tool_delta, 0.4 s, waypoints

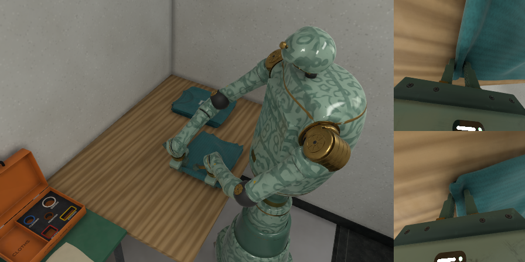R -7 1184 1059, 13 96 25, 44 -28 85, 22. L 156 1185 971, 13 96 25, 44 -28 86, 23. Base. Camera 1203, 4 66 75, 100 -6 0

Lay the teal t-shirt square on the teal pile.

R500504503494500500491 L500503501495500500491 B500500501
